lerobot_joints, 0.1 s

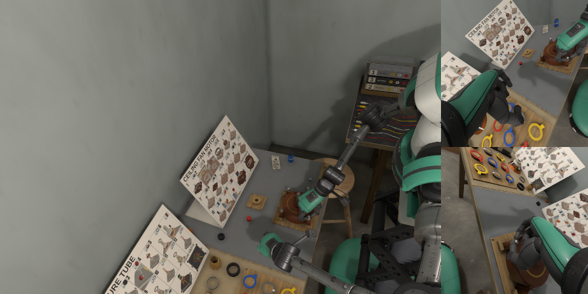R joints 37 26 -80 104 17 -56 39, 348 72 58, -1 0 -100, 72 69 -1, 3, tips 19 34 106, 18 61 108, 7 43 65, -10 41 58, -22 40 53. L joints 73 88 -95 110 107 -36 -25, 400 319 189, -11 -14 -98, -82 58 1, 31, tips 16 -15 107, 16 -78 108, 6 -44 75, -10 -40 66, -22 -39 59. Torso joints 358. Base. Camera 238 836 1235, 37 -62 -70, -91 -39 -13
{"right_j1.pos": 37.5, "right_j2.pos": 25.5, "right_j3.pos": -80.3, "right_j4.pos": 103.6, "right_j5.pos": 17.5, "right_j6.pos": -55.9, "right_j7.pos": 39.1, "right_grip.pos": 4, "right_thumb_x.pos": 18.6, "right_thumb_y.pos": 33.9, "right_thumb_z.pos": 106.1, "right_index_x.pos": 18.2, "right_index_y.pos": 61.4, "right_index_z.pos": 107.9, "right_middle_x.pos": 6.7, "right_middle_y.pos": 43.2, "right_middle_z.pos": 64.7, "right_ring_x.pos": -9.7, "right_ring_y.pos": 40.9, "right_ring_z.pos": 58.0, "right_little_x.pos": -21.6, "right_little_y.pos": 39.6, "right_little_z.pos": 52.8, "left_j1.pos": 73.2, "left_j2.pos": 88.0, "left_j3.pos": -95.0, "left_j4.pos": 109.6, "left_j5.pos": 107.4, "left_j6.pos": -36.2, "left_j7.pos": -25.4, "left_grip.pos": 32, "left_thumb_x.pos": 15.7, "left_thumb_y.pos": -15.1, "left_thumb_z.pos": 107.2, "left_index_x.pos": 15.8, "left_index_y.pos": -78.5, "left_index_z.pos": 107.6, "left_middle_x.pos": 6.5, "left_middle_y.pos": -43.6, "left_middle_z.pos": 74.6, "left_ring_x.pos": -9.9, "left_ring_y.pos": -40.1, "left_ring_z.pos": 66.2, "left_little_x.pos": -21.5, "left_little_y.pos": -38.9, "left_little_z.pos": 59.4, "t1.pos": 358.3, "forward.pos": 0.0, "left.pos": 0.0, "turn_left.pos": 0.0}

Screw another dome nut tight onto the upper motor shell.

{"right_j1.pos": 49.1, "right_j2.pos": 27.5, "right_j3.pos": -87.7, "right_j4.pos": 98.3, "right_j5.pos": 46.5, "right_j6.pos": -42.1, "right_j7.pos": 6.4, "right_grip.pos": 4, "right_thumb_x.pos": 18.5, "right_thumb_y.pos": 33.9, "right_thumb_z.pos": 106.2, "right_index_x.pos": 18.2, "right_index_y.pos": 61.4, "right_index_z.pos": 107.8, "right_middle_x.pos": 6.7, "right_middle_y.pos": 43.2, "right_middle_z.pos": 65.3, "right_ring_x.pos": -9.5, "right_ring_y.pos": 41.0, "right_ring_z.pos": 57.3, "right_little_x.pos": -20.9, "right_little_y.pos": 40.2, "right_little_z.pos": 52.1, "left_j1.pos": 73.2, "left_j2.pos": 88.0, "left_j3.pos": -95.0, "left_j4.pos": 109.6, "left_j5.pos": 107.4, "left_j6.pos": -36.2, "left_j7.pos": -25.4, "left_grip.pos": 33, "left_thumb_x.pos": 15.8, "left_thumb_y.pos": -15.2, "left_thumb_z.pos": 108.0, "left_index_x.pos": 15.7, "left_index_y.pos": -78.3, "left_index_z.pos": 108.4, "left_middle_x.pos": 5.7, "left_middle_y.pos": -44.1, "left_middle_z.pos": 74.6, "left_ring_x.pos": -10.0, "left_ring_y.pos": -40.2, "left_ring_z.pos": 65.7, "left_little_x.pos": -21.3, "left_little_y.pos": -38.9, "left_little_z.pos": 59.4, "t1.pos": 358.2, "forward.pos": -0.1, "left.pos": 0.0, "turn_left.pos": 0.0}
